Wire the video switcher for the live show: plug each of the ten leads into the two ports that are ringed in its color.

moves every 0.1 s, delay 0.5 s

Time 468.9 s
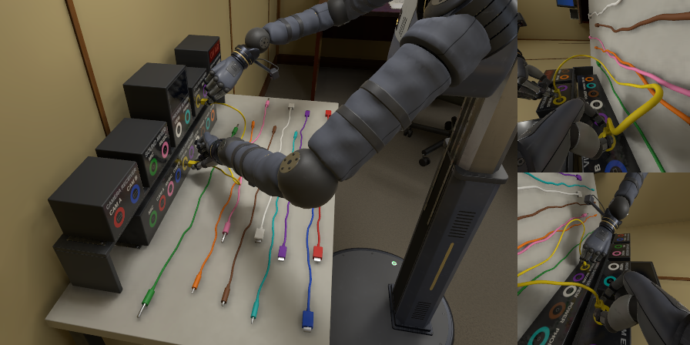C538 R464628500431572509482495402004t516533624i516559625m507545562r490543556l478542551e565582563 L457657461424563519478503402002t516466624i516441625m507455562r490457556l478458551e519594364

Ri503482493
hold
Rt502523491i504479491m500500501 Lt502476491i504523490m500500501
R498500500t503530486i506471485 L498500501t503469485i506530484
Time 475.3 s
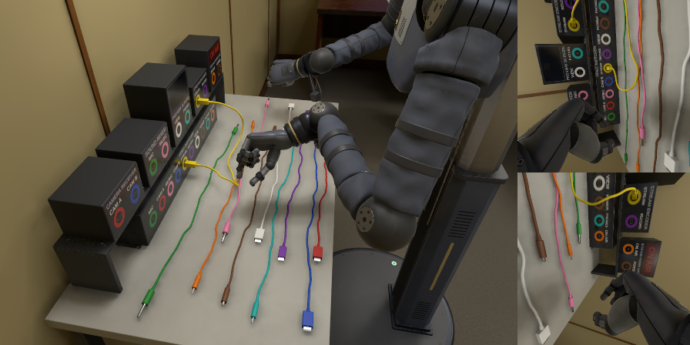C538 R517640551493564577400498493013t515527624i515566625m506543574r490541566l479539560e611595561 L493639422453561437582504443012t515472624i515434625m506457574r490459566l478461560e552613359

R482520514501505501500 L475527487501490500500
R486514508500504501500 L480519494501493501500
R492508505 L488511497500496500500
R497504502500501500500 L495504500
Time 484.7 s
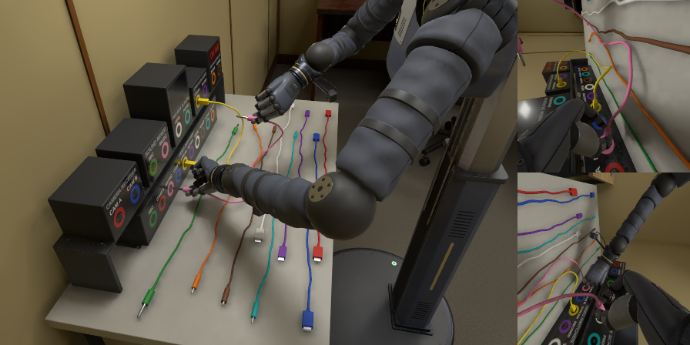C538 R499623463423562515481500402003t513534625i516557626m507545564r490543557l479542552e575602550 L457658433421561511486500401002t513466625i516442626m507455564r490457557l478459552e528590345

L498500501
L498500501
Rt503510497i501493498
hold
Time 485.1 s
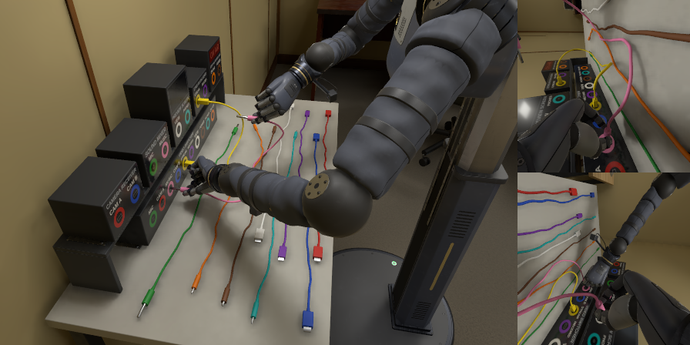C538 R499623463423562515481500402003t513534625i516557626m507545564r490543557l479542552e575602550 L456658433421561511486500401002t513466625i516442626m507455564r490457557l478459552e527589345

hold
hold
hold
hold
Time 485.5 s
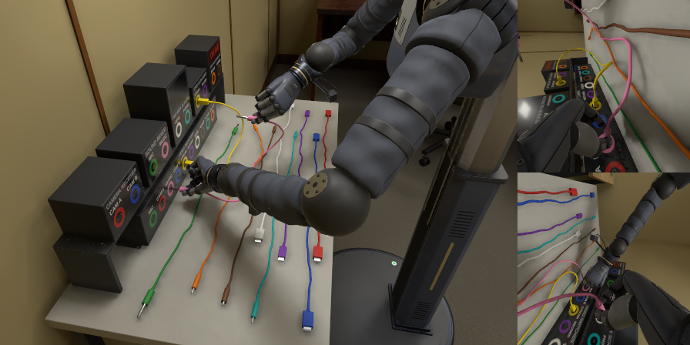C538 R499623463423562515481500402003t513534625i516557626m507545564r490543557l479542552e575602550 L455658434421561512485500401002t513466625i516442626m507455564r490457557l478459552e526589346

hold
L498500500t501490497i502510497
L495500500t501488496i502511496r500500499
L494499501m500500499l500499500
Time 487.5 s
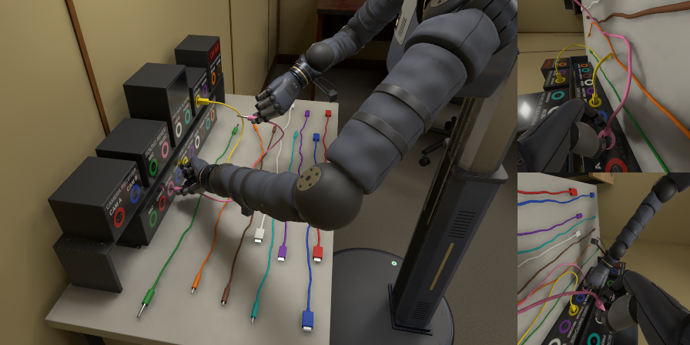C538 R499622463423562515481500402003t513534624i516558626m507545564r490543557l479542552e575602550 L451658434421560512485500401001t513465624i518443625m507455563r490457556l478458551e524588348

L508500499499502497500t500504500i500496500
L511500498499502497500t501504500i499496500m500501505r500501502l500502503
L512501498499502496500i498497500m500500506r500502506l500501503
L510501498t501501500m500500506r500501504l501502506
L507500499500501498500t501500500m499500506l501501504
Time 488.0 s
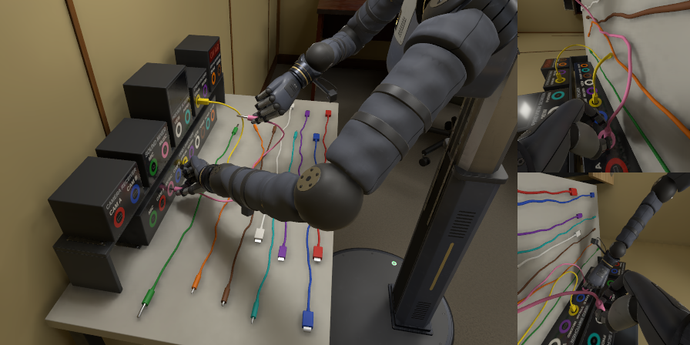C538 R499623463423562515481500402003t513534624i516558626m507545564r490543557l479542552e575602550 L451658434421560512484500401004t513467624i518440626m507455563r490457556l478458551e524588347

Lm499501504r500500502l500500503
L501500500500500499500m500501503l500500502
Li499500500r500500502
Lm500500501r500500502
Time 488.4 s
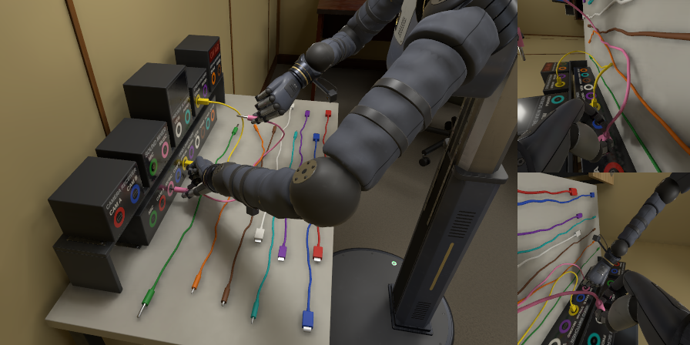C538 R499623463423562515481500402003t513534624i516558626m507545564r490543557l479542552e575602550 L456658433425565514482500402010t514471624i516436626m507456568r490459560l478459553e522585346

L500499500t500496500i500505500m500500501r500501503l501501502
Lt500495500
L500498500t501495500i501506500
Lt500495500i500506500
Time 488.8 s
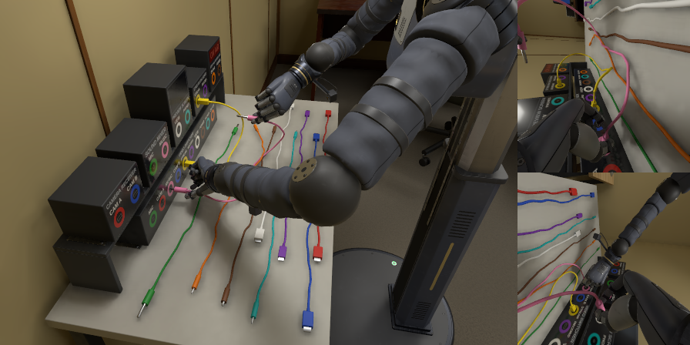C538 R499623463423562515481500402003t513534624i516558626m507545564r490543557l479542552e575602550 L457658433426566514481500402010t515471624i516435626m506457573r490459563l478460558e522583345

Lt500496500i501506500
L500500500t500496500i501506500
Lt500495500i501505500
Lt500495499i501507498l500500499
Lt501487496i502514495m500500497r500500498l500500498
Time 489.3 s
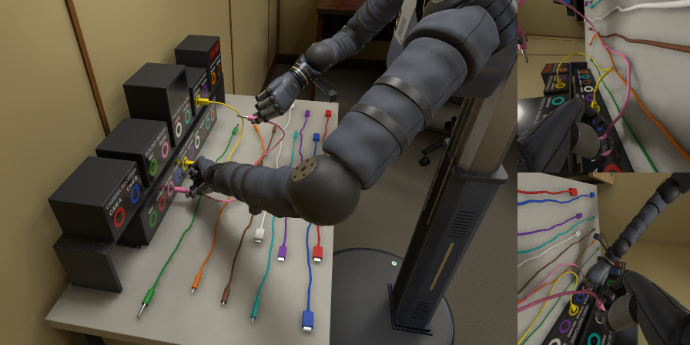C538 R499623463423562515481500402003t513534624i516558626m507545564r490543557l479542552e575602550 L457658433426566514481500402003t515467624i516440626m507457574r490460566l479461560e522583345

L498500500t501481493i503520492r500500497l501500497
L496499501t502481493i504521492m500500497r500500497
L494499500m500500497r500500497l501499497
L493500500t501480493m500500497r500500497
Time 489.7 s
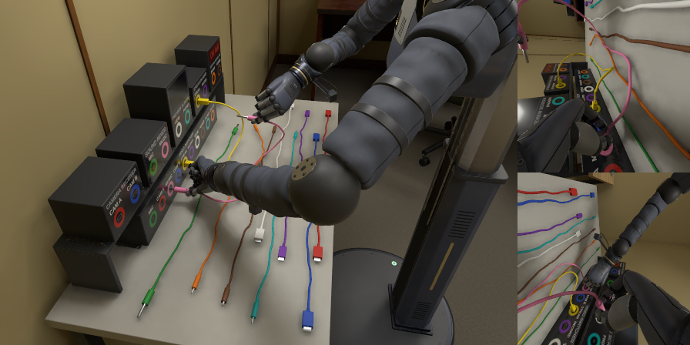C538 R499623463423562515481500402003t513534624i516558626m507545564r490543557l479542552e575602550 L457658433426566514481500402000t515464625i516445626m506457574r490460566l479461560e522583345

L491500500m500500497r500500497l500500498
L489499500m500500497r500500497l500500498
L487499499
L486499498m500500497r500499498l500499498
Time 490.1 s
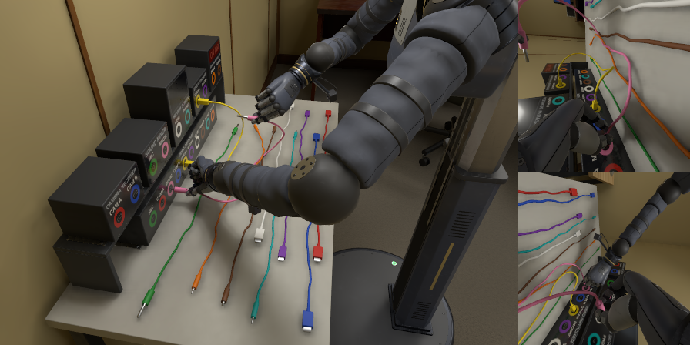C538 R499622463423561515481500402003t513534624i516558626m507545564r490543557l479542552e575602550 L457657433426566514481500402000t516463625i517447626m507457571r490460563l479461557e521583345

L485498498
L483499499
L483499498t499479492m500499498r499499499l500499499
L483499496
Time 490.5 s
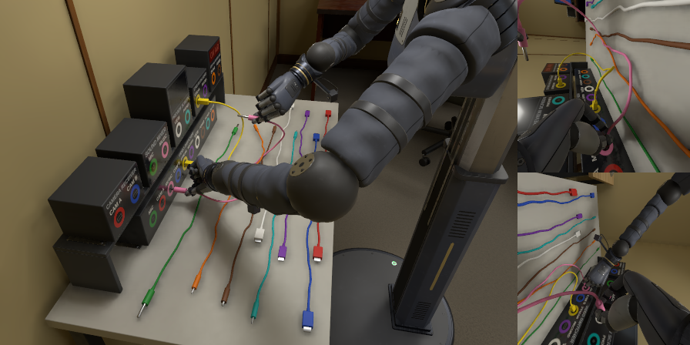C538 R500622463422561515481500402003t513534624i516558626m507545564r490543557l479542552e575602550 L457657433427566515481500402000t515464625i516448626m507457567r490460560l479461554e520582345

L481499497
L480500498t496485495i502513495m500499500r500498499
L485503497t496489497i502509497m500500502r500499501l500500501
L488503495m500500504r500500502l500501502
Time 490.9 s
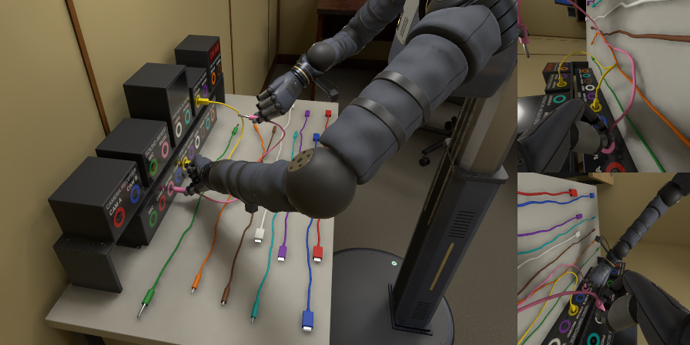C538 R500622463422561515481500402003t513534624i516558626m507545564r490543557l479542552e575602550 L455657433427566515480501402000t519463625i517449625m507457564r490459558l479460552e519581346

L489504495
L489505496m500501503r500501502l501501502
hold
Rt502509498 L489504496
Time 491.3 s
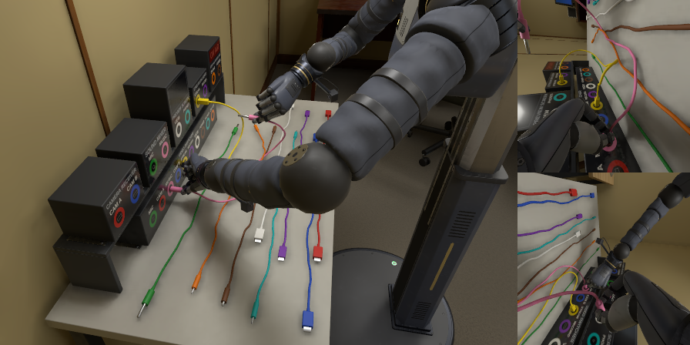C538 R500622463422561515481500402003t513534624i516558626m507545564r490543557l479542552e575602550 L453656434427566515480501402000t520462625i517450625m507455563r490458557l478459552e518580347

L489503495
hold
hold
L494502498500500500500t497490497m500500501r500500501l500500501
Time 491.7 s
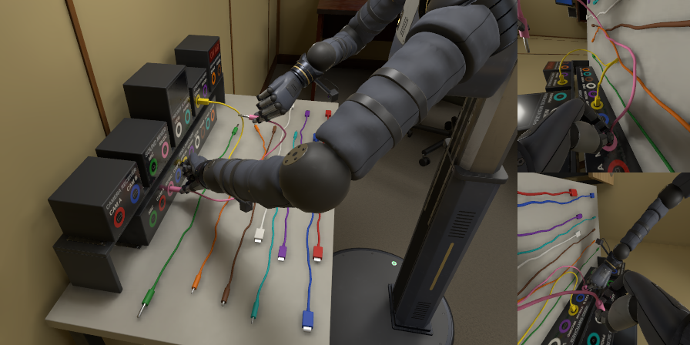C538 R500622463422561515481500402003t513534624i516558626m507545564r490543557l479542552e575602550 L452656434427566516480501402000t519462625i518449626m507456567r490458559l478460554e518580347

L499500500t497495498i500504498m500500502r500500502l500500502
L499500500t497505499i498494500m500500504r500502503
L500500500t498512500i497482502m500500505r500502504l500500502
L503497499t499512500i498482500
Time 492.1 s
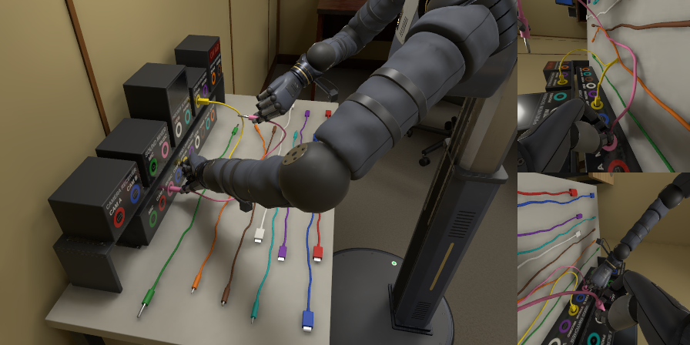C538 R500622463422561515481500402003t513534624i516558626m507545564r490543557l479542552e575602550 L452656434427566515480501402000t519461625i518449626m507457568r490459560l479460555e518580347

L508493498t499509500i498482498r500500502l500500502
L516485496t500503500i500495497
L524476495i500499499r500499501
L530468494i500502501l501500501
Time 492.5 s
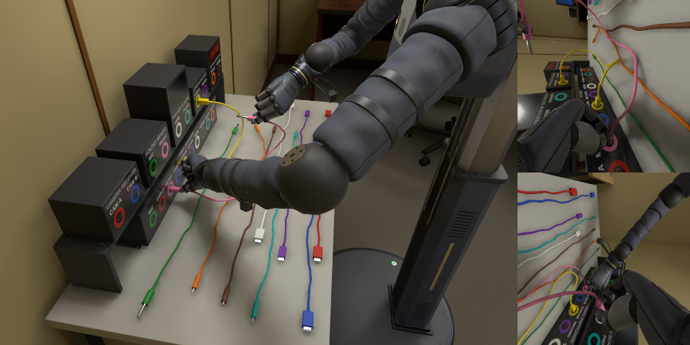C538 R499623463423562515481500402003t513534624i516558626m507545564r490543557l479542552e574602550 L453656434427566516480501402000t516462624i517449625m507457571r490460563l478460556e518580347

L534463494
L535462493l501501501e511474475
L534463491i500501500
L529469485500497500500
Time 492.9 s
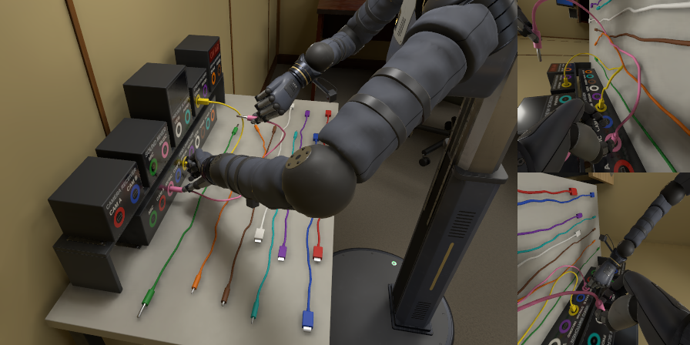C538 R499623463423562515481500402003t513534624i516558626m507545564r490543557l479542552e574602550 L456652433427566515480501402013t515473624i515432625m507457574r490461565l478460558e519578343

L523477478500494500500
L513488474500489500500
L503498473500484500500
L496506471500481500500
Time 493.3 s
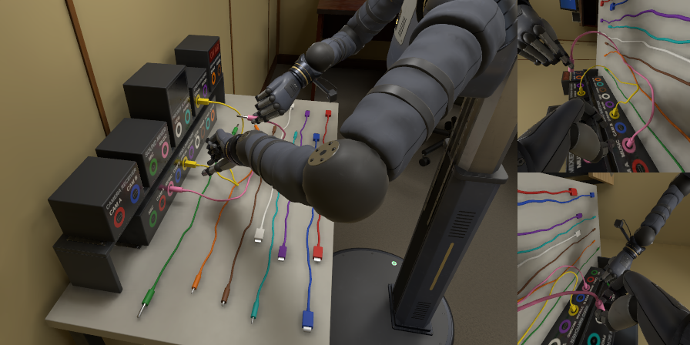C538 R499622463423561515481500402003t513534624i516558626m507545564r490543557l479542552e575601550 L472635430427566515480501402012t515473624i515433626m507457574r490460566l479461560e524569332

R499500499 L492511469499481500500
R499500495 L491513467499481500500
R498500488 L491512467500482501500
R496500477 L491511470500484501500
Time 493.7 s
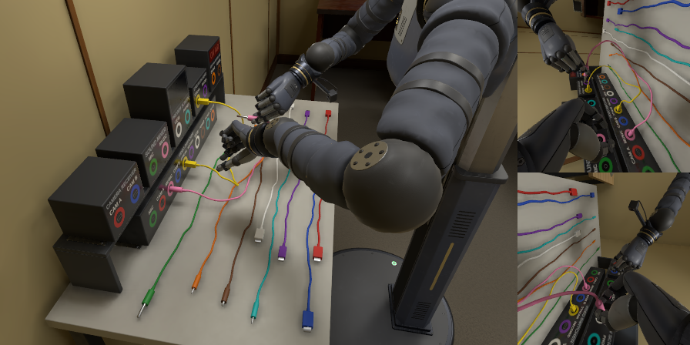C538 R499622463423562515481500402003t513534624i516558626m507545564r490543557l479542552e575601550 L480627420425566506493501400012t515473624i515434626m507457574r490460566l479461560e533563323

R494500466 L492510475499486500500
R491500456e475514460 L494507482499490500500
R488500451e473512454 L497504490500494500500
R480502453t503510497 L499502495
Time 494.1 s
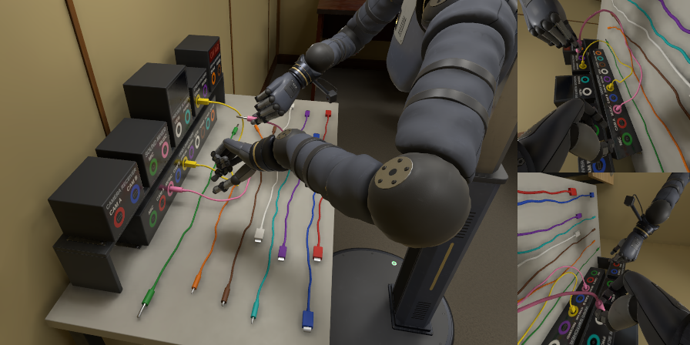C538 R499623461423562515481500402003t513534624i516558626m507545564r490543557l479542552e574602549 L477631405427566485521500402012t515473624i515434626m507457574r490460566l479461560e540565320

R471504460t503512497i502490497r500500499
R460506476t503513496i502488496m500500499l500500499
R453507491t503515495i502486495
R454508503t503516495i502485494
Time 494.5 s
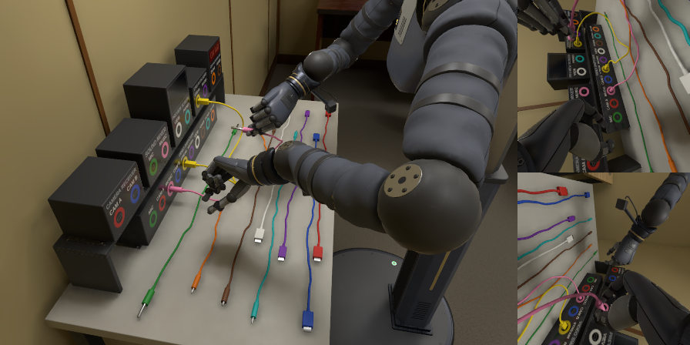C538 R495623446423561515481500402003t513534624i516558626m507545564r490543557l479542552e567607537 L474635395430566472538500407012t515473624i515434626m507457574r490460566l479461560e542567319

R461507507t503517495i503483494r500501499
R473504507t503517494
R484502504t503515495i503486495m500500499
R493501502t503513496i502487496
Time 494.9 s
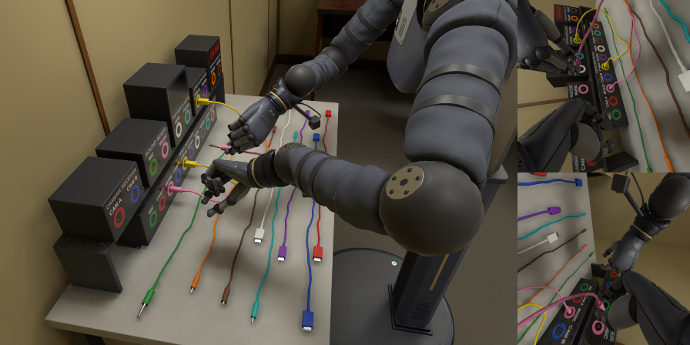C538 R481625431423562515481500402002t514534624i516558626m507545564r490543557l478542551e556608519 L474635394431566471539500408012t515473624i515434626m507457574r490460566l479461560e542567319

Rt502508498i501492498
Ri500492497m500500501
Rr500499501l500500501
hold
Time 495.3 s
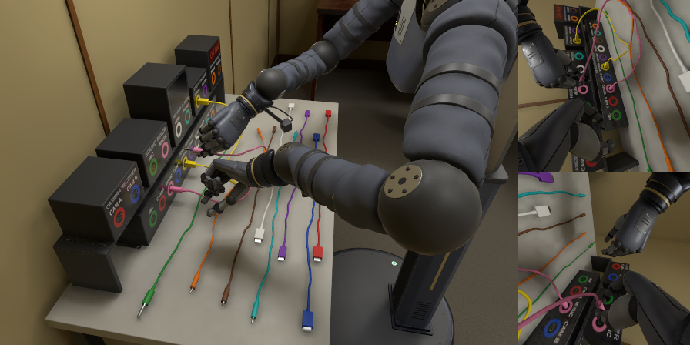C538 R467627433423562515481500402002t514534624i516557626m507545563r490543556l478542551e548604518 L474635394431566471539500408012t515473624i515434626m507457574r490460566l479461560e542567319

hold
hold
R497500501500500498500
R494501501500501496500
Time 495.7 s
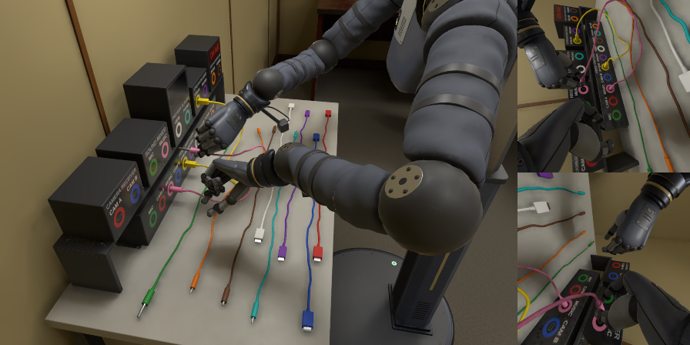C538 R466627434423562515481500402003t514534625i516558626m507545563r490543556l478542551e547603518 L474635394431566471539500408012t515473624i515434626m507457574r490460566l479461560e542567319

R490501501499501494500
R488502501498502493500
R486501502499502494500
R488501502499501495500
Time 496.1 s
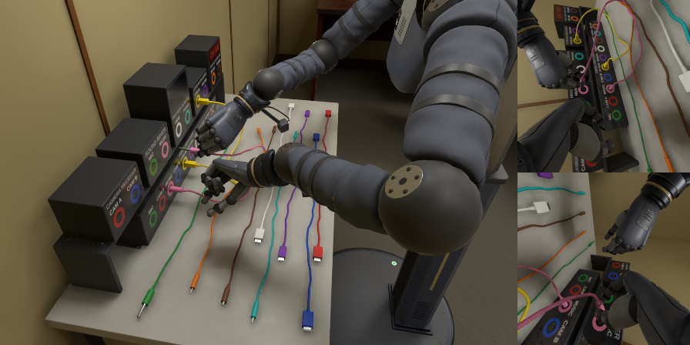C538 R466628434423562515481500402003t514534625i516558626m507545564r490542557l478542552e547603518 L474635394431566471539500408012t515473624i515434626m507457574r490460566l479461560e542567319

R490500502
R492500502500500499500
R494500501
R496500501
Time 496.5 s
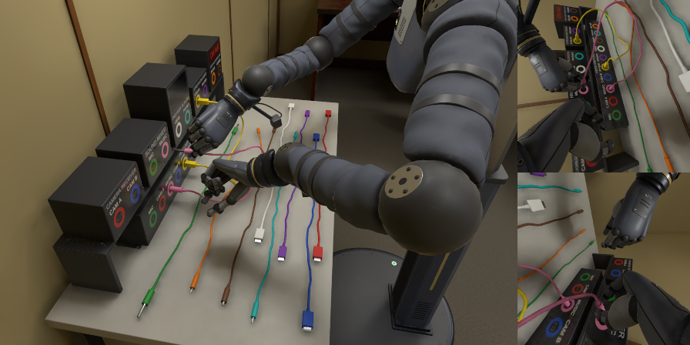C538 R461629434429569516479500402003t514534625i516558626m507545564r490542557l478542552e544600516 L474635394431566471539500408012t515473624i515434626m507457574r490460566l479461560e542567319

R497500501
hold
R499500500
R499500500
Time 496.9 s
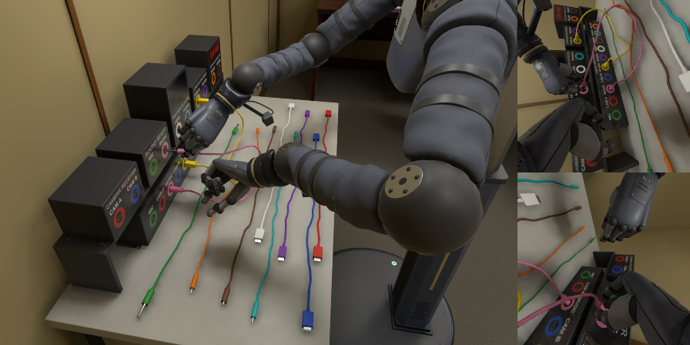C538 R457629435431571516478501402003t514534625i516558626m507545564r490542557l478542552e540597515 L474635394431566471539500408012t515473624i515434626m507457574r490460566l479461560e542567319

R498500500
R498499500
hold
hold
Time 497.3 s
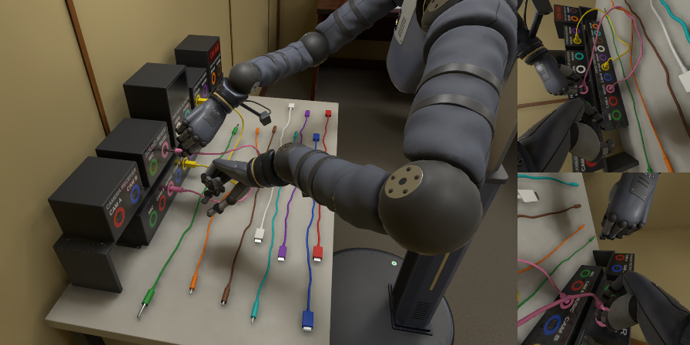C538 R456629435431571516478501402003t514534625i516558626m507545564r490542557l478542552e540597515 L474635394431566471539500408012t515473624i515434626m507457574r490460566l479461560e542567319

hold
hold
R498500500t502512496i502490497l501500500
R495500501i502489497
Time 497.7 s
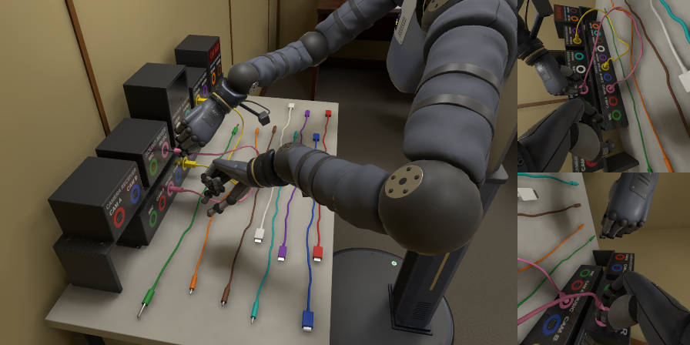C538 R455629435431571516478501402003t514534625i516558626m507545564r490542557l478542552e539596515 L474635394431566471539500408012t515473624i515434626m507457574r490460566l479461560e542567319

R494500501500501500500r500501499
R494500501m500500499l500500499
R493500501
R493500502t501514496i502486495
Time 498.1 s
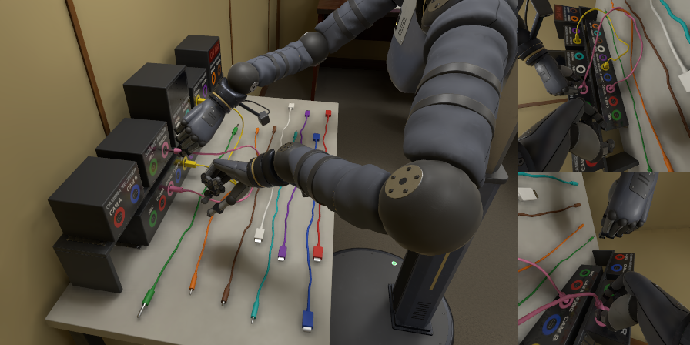C538 R455629435431571516478501402003t514534625i516558626m507545564r490542557l478542552e539596515 L474635394431566471539500408012t515473624i515434626m507457574r490460566l479461560e542567319

R493501502t501517494i502485494
R495501502t501520493i502483493
Rt502522492i503481492
R497501502500500500500t502524491i504479491
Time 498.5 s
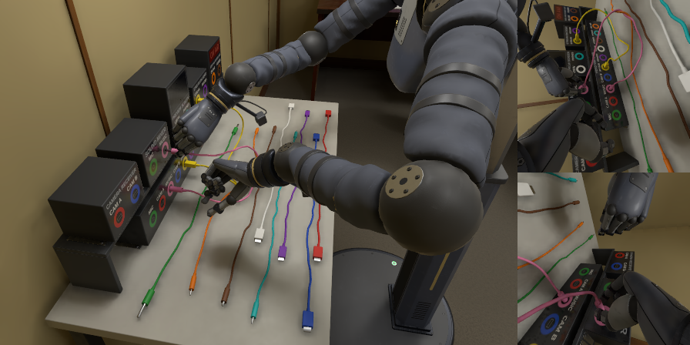C538 R453629435432571516478501403002t515534624i516557626m507545563r490543556l478542551e538596514 L474635394431566471539500408012t515473624i515434626m507457574r490460566l479461560e542567319

Rt502525490i504478490
hold
hold
hold
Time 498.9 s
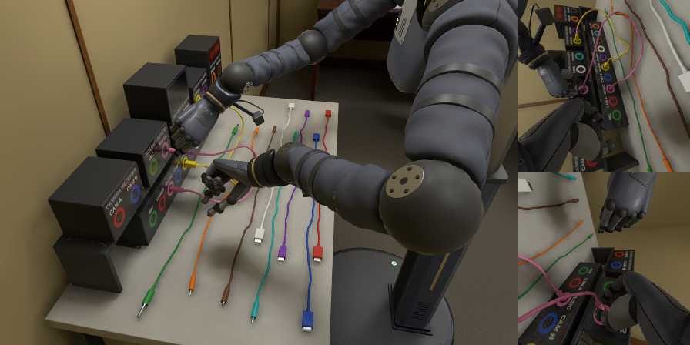C538 R452629436432571516478501403002t514534624i516556626m507545563r490543556l478542551e538595513 L474635394431566471539500408012t515473624i515434626m507457574r490460566l479461560e542567319

hold
hold
hold
hold
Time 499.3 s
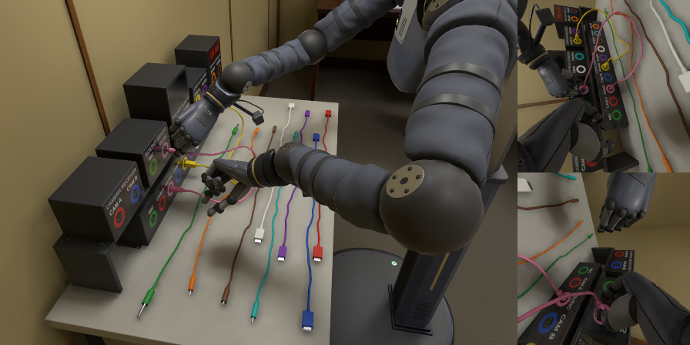C538 R452629436432571516478500402002t514534624i517556626m507545563r490543556l478542551e538595514 L474635394431566471539500408012t515473624i515434626m507457574r490460566l479461560e542567319

hold
hold
hold
hold
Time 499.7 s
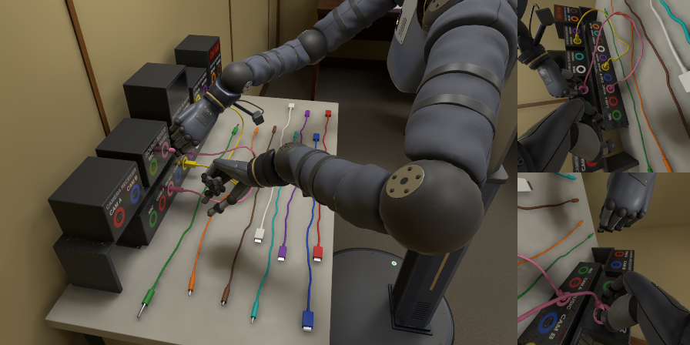C538 R451629436432571516478500403002t514534624i518556626m507545563r490543556l478542551e538595514 L474635394431566471539500408012t515473624i515434626m507457574r490460566l479461560e542567319

hold
hold
hold
hold
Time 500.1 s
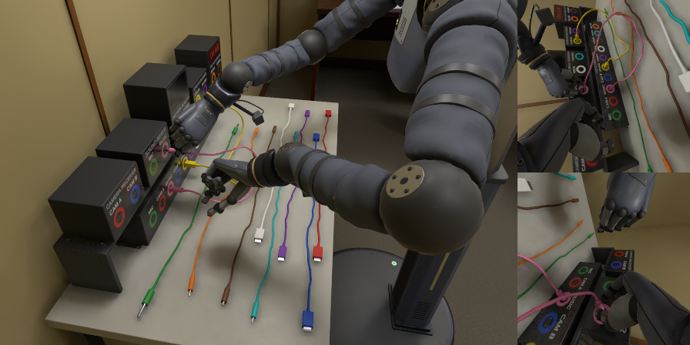C538 R451629436432571516478500403002t514534624i518556626m507545563r490543556l478542551e538595514 L474635394431566471539500408012t515473624i515434626m507457574r490460566l479461560e542567319

hold
R499501500t502517494i502484493
R500500500t500505499i500495499
R500500500500499499500t500499500i499501500
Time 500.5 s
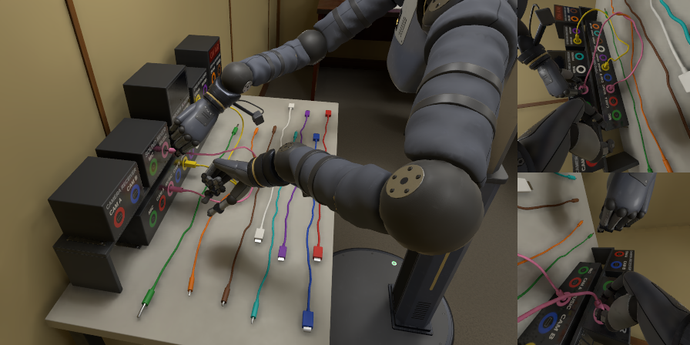C538 R451629436432571516478500403002t514534624i518556626m507545563r490543556l478542551e538595514 L474635394431566471539500408012t515473624i515434626m507457574r490460566l479461560e542567319

R500501500t500498500i499502500
R504501500501499501500t500497499i500503499
R509501499501499503500t500496500i500505500m500500501
R512502499500498504500t501495500i499506500m500499505r500500503l500499501
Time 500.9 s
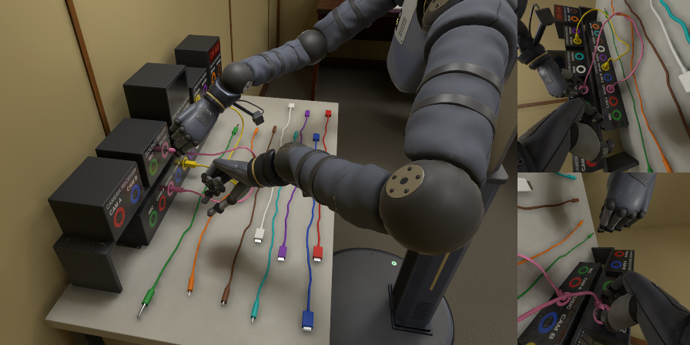C538 R452629436432571516478501403002t515534624i519557626m507545563r490543556l478542551e538595513 L474635394431566471539500408012t515473624i515434626m507457574r490460566l479461560e542567319

R513502500500498505500t500498500i498504500m500498507r500498506l501498505
R511501500500499504500m499499507r500499504l501499504
R507501499501499502500t500501500m499500506r500498505l500499503
R503500499l501498503
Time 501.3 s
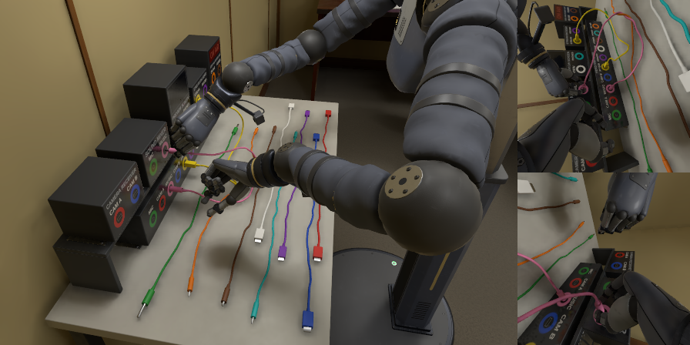C538 R452629436431571516479501402006t514531624i517559626m507545563r490543556l478542551e538595514 L474635394431566471539500408012t515473624i515434626m507457574r490460566l479461560e542567319

R501500500500500501500r500498503
Rm500500502r500500502l500500502
Rr500500502l500500501
R500500500t500504500i500495500l500501502
